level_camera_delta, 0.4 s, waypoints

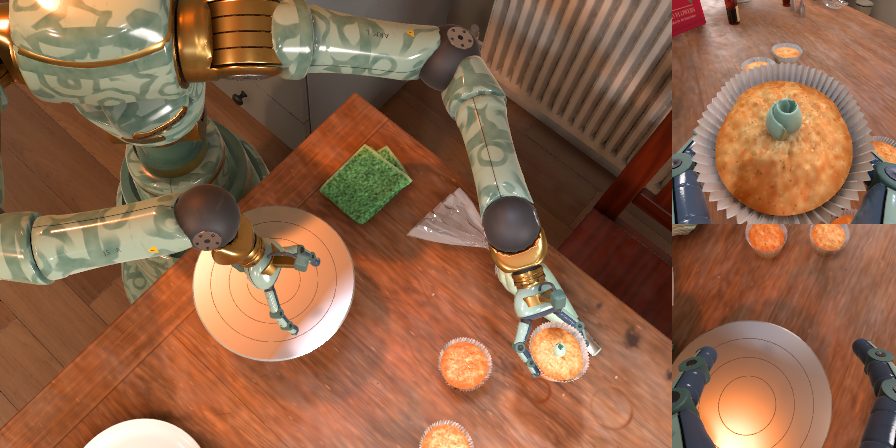R -45 835 247, 53 82 -22, -27 -9 -96, 77, tips 0 -44 97, 0 44 97. L 257 889 179, 32 36 -88, -94 0 -34, 49, tips 0 29 96, 0 -31 97. Camera 1046, -1 93 37, 100 1 0

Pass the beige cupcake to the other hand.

R510503502503516495499t500500500i500500501 L417498516500536501485t500498500i500503500
